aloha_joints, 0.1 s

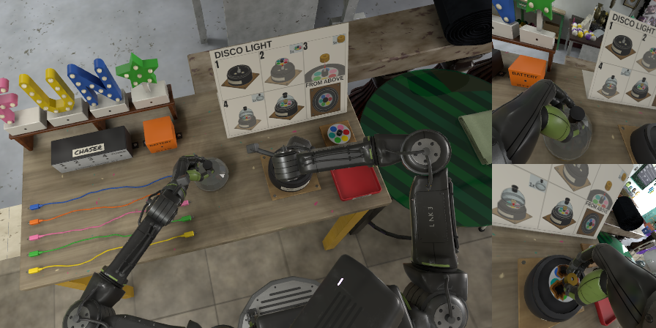R joints 114 13 -115 100 78 -87 122, 504 -57 96, 0 0 -100, 80 -60 0, 16, tips 16 31 124, 24 61 125, 6 63 125, -10 40 61, -21 40 56. L joints 64 67 -72 112 56 -30 92, 544 192 94, 22 -76 -61, -96 -28 0, 10, tips 15 -29 124, 15 -63 126, 6 -45 63, -10 -43 56, -22 -42 51. Torso joints 372. Base. Camera 81 135 1084, 41 -5 -91, -21 -98 -4
[1.120, 1.174, -1.250, 1.956, 0.970, -0.531, 1.606, 0.11, 0.015, -0.029, 0.124, 0.015, -0.063, 0.126, 0.006, -0.045, 0.063, -0.010, -0.043, 0.056, -0.022, -0.042, 0.051, 1.994, 0.227, -2.004, 1.739, 1.360, -1.511, 2.124, 0.17, 0.016, 0.031, 0.124, 0.024, 0.061, 0.125, 0.006, 0.063, 0.125, -0.010, 0.040, 0.061, -0.021, 0.040, 0.056, 0.372, 0.000, 0.000, 0.000]

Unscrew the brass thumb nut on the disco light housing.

[1.120, 1.175, -1.249, 1.956, 0.969, -0.532, 1.606, 0.00, 0.016, -0.041, 0.121, 0.017, -0.053, 0.123, 0.006, -0.045, 0.063, -0.010, -0.043, 0.056, -0.022, -0.042, 0.051, 2.013, 0.372, -2.016, 1.880, 1.211, -1.273, 1.795, 0.01, 0.016, 0.050, 0.117, 0.022, 0.053, 0.122, 0.006, 0.053, 0.121, -0.010, 0.040, 0.059, -0.021, 0.040, 0.054, 0.372, 0.000, 0.000, -0.001]
